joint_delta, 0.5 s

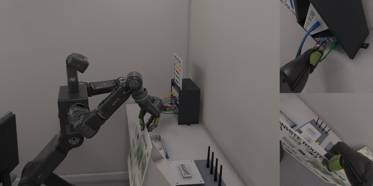R joints 159 77 -114 66 90 -115 -13, 321 -591 374, -27 1 -96, 96 0 -27, 0, tips 15 37 124, 21 49 125, 4 48 124, -11 46 120, -28 48 109. L joints 93 14 -118 62 53 -83 114, 667 219 45, 18 22 -96, -55 -79 -28, 28, tips 56 -104 74, 26 -141 101, 4 -154 102, -18 -145 98, -40 -123 85. Torso joints 344. Base. Camera 71 -1679 905, 20 93 -32, 98 -21 -2

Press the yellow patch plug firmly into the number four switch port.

R500499500498500499500500t500529486i498483492m501495498r500497499l500500500 L499500500489503504480500t500500500i500497496m500500500r500500500l500500501 B500500500
